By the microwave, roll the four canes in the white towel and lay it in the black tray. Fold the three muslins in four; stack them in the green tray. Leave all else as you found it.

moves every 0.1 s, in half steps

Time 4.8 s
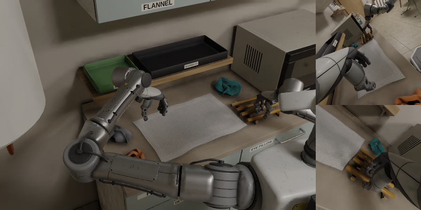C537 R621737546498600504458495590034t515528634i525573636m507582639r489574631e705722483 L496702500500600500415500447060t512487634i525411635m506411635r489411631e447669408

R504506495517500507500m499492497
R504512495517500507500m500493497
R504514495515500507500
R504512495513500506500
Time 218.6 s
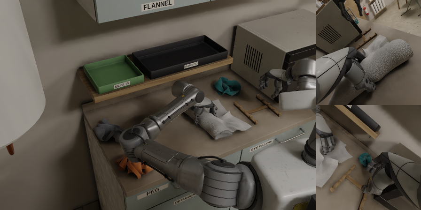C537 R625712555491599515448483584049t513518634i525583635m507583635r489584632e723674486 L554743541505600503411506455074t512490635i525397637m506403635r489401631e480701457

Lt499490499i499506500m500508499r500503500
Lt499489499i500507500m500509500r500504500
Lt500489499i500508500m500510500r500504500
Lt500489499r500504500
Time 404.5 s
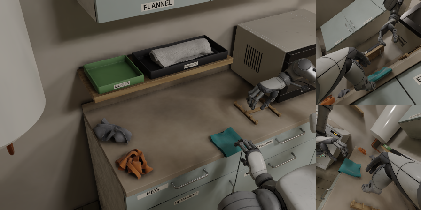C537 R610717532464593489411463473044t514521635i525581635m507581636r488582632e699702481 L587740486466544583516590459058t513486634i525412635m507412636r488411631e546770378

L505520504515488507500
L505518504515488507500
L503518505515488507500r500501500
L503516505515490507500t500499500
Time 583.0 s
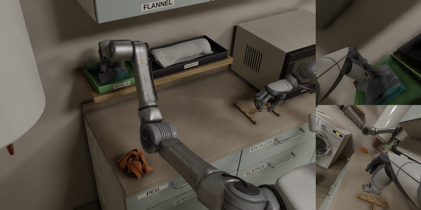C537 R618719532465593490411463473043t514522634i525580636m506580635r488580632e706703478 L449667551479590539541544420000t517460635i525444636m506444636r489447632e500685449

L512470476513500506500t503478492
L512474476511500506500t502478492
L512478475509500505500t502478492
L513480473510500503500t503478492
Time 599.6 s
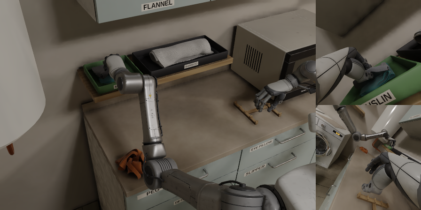C537 R618719532465593490411463473043t514522634i525580636m506580635r488580632e706703478 L452675544467570564532572438000t517460635i525444636m506444636r489447632e502717437

L501498496t503478492
Lt503478492
Lt503478492
Lt503478492
L501500496t503478492
L502502494t503478492
L502502492t503478492
L502502492t503478492
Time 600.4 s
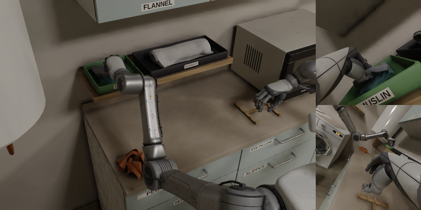C537 R618719532465593490411463473043t514522634i525580636m506580635r488580632e706703478 L452676543467570564532572438000t517460635i525444636m506444636r489447632e502718437

Lt503478492
Lt503478492
Lt503478492
Lt503478492
Lt502479493
L501496498t502484495i498509497m500503498r500498499
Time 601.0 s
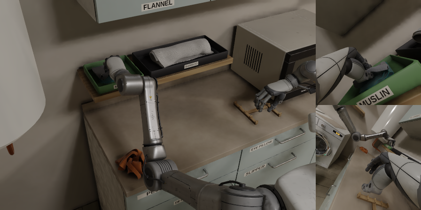C537 R618719532465593490411463473043t514522634i525580636m506580635r488580632e706703478 L452676543467570564532572438000t517460635i525444636m506444636r489447632e502718437

L500494500t501491497i499503498m500501498r500496499
L499492502498500499500t500499499i500493500m500495499r500492500
L499490502t501496499i500496500m500499499r500496500
L499490502498500499500t500499499i500492500m500496500r500495500
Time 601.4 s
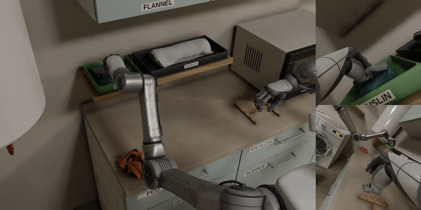C537 R618719532465593490411463473043t514522634i525580636m506580635r488580632e706703478 L452675544467570563532571437003t517459635i525439636m507441635r488441632e502717437

L500490500498500499500t500498499i500499498m500499500r500498500
L501490498496500499500t500503499i499498499m500495500r500495500
L501492496497500497500t500502500i500501499m500499500r500498500
L502494494497500497500t499505500i500497500m500496500r500496500
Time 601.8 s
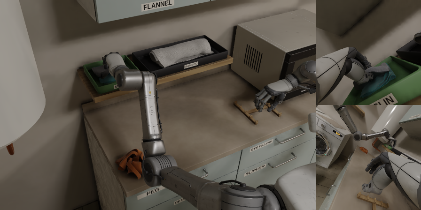C537 R618719532465593490411463473043t514522634i525580636m506580635r488580632e706703478 L452674544468572562533569436007t517460634i525437635m507437635r488437631e501715439

L502494494496500499500t499507500i500494500m500494500r500494500
Lt498510500i500490500m500490500r500491500
Lt499509500i500491500m500491500r500491500
hold
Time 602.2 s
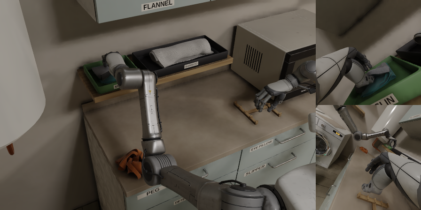C537 R618719532465593490411463473043t514522634i525580636m506580635r488580632e706703478 L452673543469573560533568435027t515471634i525428635m507428635r488427631e501714439

hold
hold
L504498495t500501500i500499500m500499500r500499500
L506496489499500497500t500502500
L507494483497500497500i500499500m500499500r500499500
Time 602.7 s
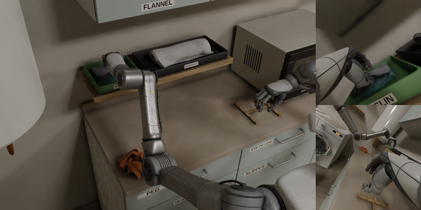C537 R618719532465593490411463473043t514522634i525580636m506580635r488580632e706703478 L453673543469574560533568434031t515473634i525426635m507426635r488425632e501714439

L509492480494500498500i500498500m500498500r500499500
L511492478494500498500r500499500
L511490480495500496500t500501500r500499500
L509486480495500496500r500499500
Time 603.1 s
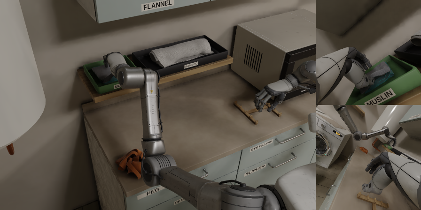C537 R618719532465593490411463473043t514522634i525580636m506580635r488580632e706703478 L455672539471576558535565432034t515474634i525424635m507424635r488424632e500714438

L508484482t500501500i500499500m500499500r500499500
L510480482496500499500
L509478484494500498500
L508474482492500498500
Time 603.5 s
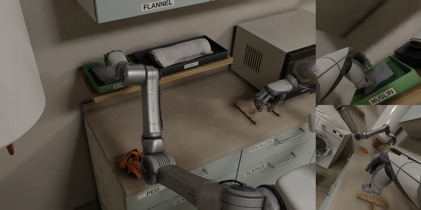C537 R618719532465593490411463473043t514522634i525580636m506580635r488580632e706703478 L457669536472579555536562430035t514475634i525423635m507423635r488423632e500712439

L508474482493500496500
L509472480493500496500
L507470479493500496500
L506472481493500496500
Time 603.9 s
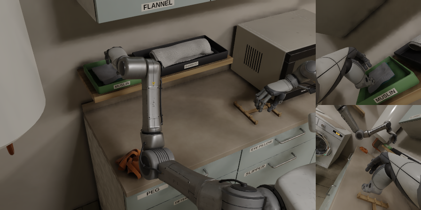C537 R618719532465593490411463473043t514522634i525580636m506580635r488580632e706703478 L458664532474582551537558427035t514475634i525423635m507423635r488423632e498707441

L507474483492500498500
L507480485492500498500
L504486489
hold
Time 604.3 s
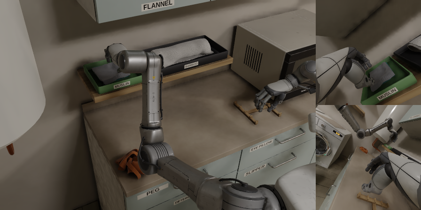C537 R618719532465593490411463473043t514522634i525580636m506580635r488580632e706703478 L460660529475585547539553425035t514475634i525423635m507423635r488423632e498703442

hold
hold
L504500489498502499500t500502500i500498500m500498500r500498500
L509500478t500503500
L516504463497502497500t499504500i500497500m500497500r500496500
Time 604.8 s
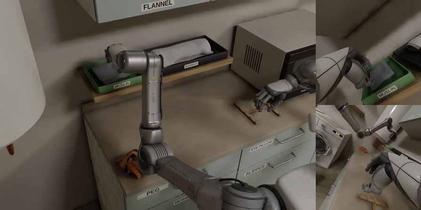C537 R618719532465593490411463473043t514522634i525580636m506580635r488580632e706703478 L460660527476585546538552424038t514476634i525422635m507422635r488422632e497704442

L522506452493504496500t500502500r500498500
L527510443491506495500t499503500i500497500m500497500r500497500
L528512438491506495500i500498500m500498500
L528514438490506497500t499504500i500497500m500497500r500496500
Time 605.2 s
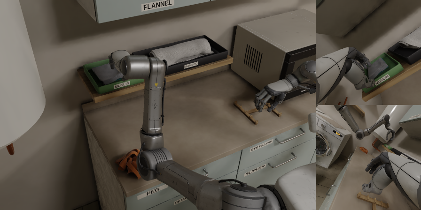C537 R618719532465593490411463473043t514522634i525580636m506580635r488580632e706703478 L466662517480588543537548420045t514479634i525419635m507419635r488418632e497708439

L526514439490506497500t500502500i500499500m500499500r500498500
L524518445491508495500t499503500i500497500m500497500r500497500
L521524448491510495500t500501500i500499500m500499500r500499500
L521532448490512497500t499504500i500496500m500496500r500497500
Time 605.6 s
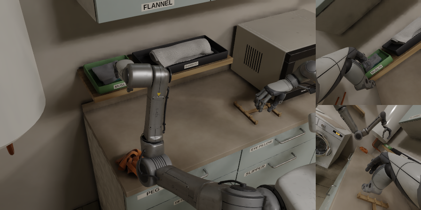C537 R618719532465593490411463473043t514522634i525580636m506580635r488580632e705703478 L471667505484591539533542416050t513482634i525416635m507416635r488415632e496712436

L521538448492512498500t500501500i500499500m500499500r500499500
L519544447493514496500t499504500i500496500m500496500r500496500e495538471
L519548447490514497500t500501500i500499500m500499500r500498500e476540450
L516552449490514497500t499504500i500496500m500496500r500496500e459538432
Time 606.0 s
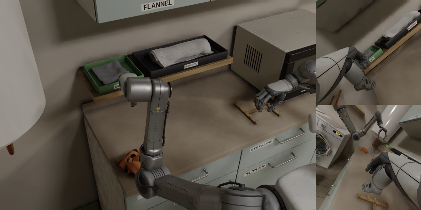C537 R618719532465593490411463473043t514522634i525580636m506580635r488580632e705704478 L475674496489592537527538412055t513485634i525414635m507413635r488413632e495720429

L514556450490516497500t500501500i500499500m500499500r500499500e454536420
L512558456490518497500t499504500i500496500m500496500r500496500e454534414
L511558459490516497500t500501500i500499500m500499500r500499500e454528408
L510566461490518497500t499504500i500496500m499496500r500496500e450524394
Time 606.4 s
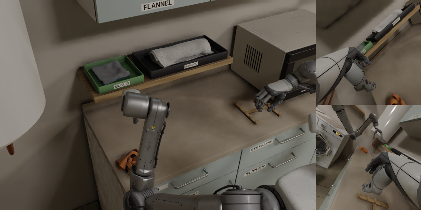C537 R618719531465593490411463473043t514522634i525580636m506580635r488580632e705704478 L478688485493595531516531406062t512488634i525410635m507410635r488409632e485727412

L510576461490518497500t500501500i500499500m499499500r500499500e449518379
L508584463489520496500t499504500i500496500m500496500r500496500e454512376
L505586466489520496500t500501500i500499500m500499500r501499500e477516402
L502570473490516497500t499504500i500496500m500496500r501496500
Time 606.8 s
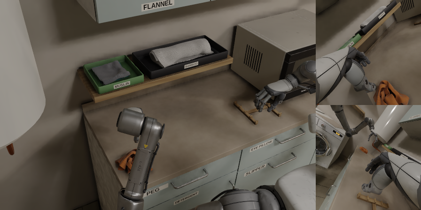C537 R618719531465593490411463473043t514522634i525580636m506580635r488580632e705704478 L480705478498597523503524403068t512491634i525407635m506407635r488406632e477730388

L504550482494512498500
L503526490496506499500
hold
Lt500501500
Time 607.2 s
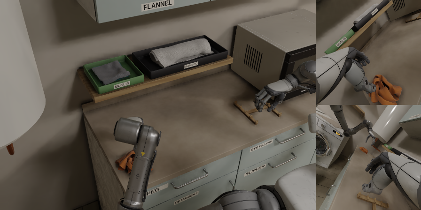C537 R618719532465593490411463473043t514522634i525580636m506580635r488580632e705704478 L480712475500598521498521402073t511493634i525405635m506404635r489404632e478733383

hold
hold
Le480478479
Le458454455
Le449440444
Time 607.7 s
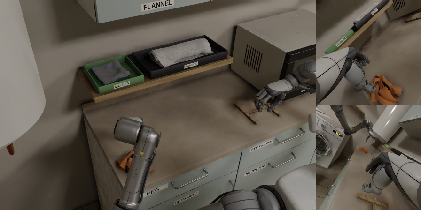C537 R618719532465593490411463473043t514522634i525580636m506580635r488580632e705704478 L480712475500598520498520402074t511494634i525404635m506404635r489404632e474729378

Le452434447
Le457430451
Le464434455
hold
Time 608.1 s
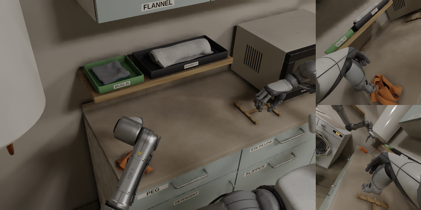C537 R618719531465593490411463473043t514522634i525580636m506580635r488580632e705704478 L480712475500598520499520402074t511494634i525404635m506404635r489404632e465715368

hold
hold
L503498499500502500500i500501500
L501500496500506500500t500497500i500503500m500503500r500503500
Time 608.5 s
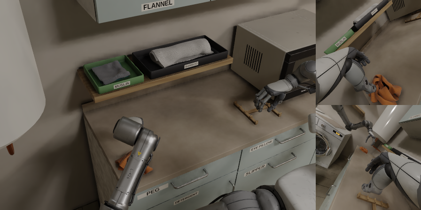C537 R618719532465593490411463473043t514522634i525580636m506580635r488580632e705704478 L480712475501598520498520402074t511494634i525405635m506404635r489404632e464714366

L501504492497510501500t500493500i499505500m500502500r500506500
L502512488496518501500t500499500i500502500m500501500r499500500
L500518485494528500500t500498500i500503500m500503500r500502500
L501522484491534501500t501497500i500505500m500505500r500504500
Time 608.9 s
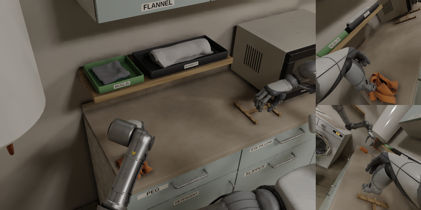C537 R618719531465593490411463473043t514522634i525580636m506580635r488580632e705704478 L480715473503599516482517403066t512491634i525409635m506407635r489407632e464712364

L501524484491536503500t501494500
L503522484491536503500t501496500i500505500m500505500r500505500
L502520486493534502500t501496500i500505500m500505500r500505500
L502518488493534502500t501496500i500505500m500505500r500505500
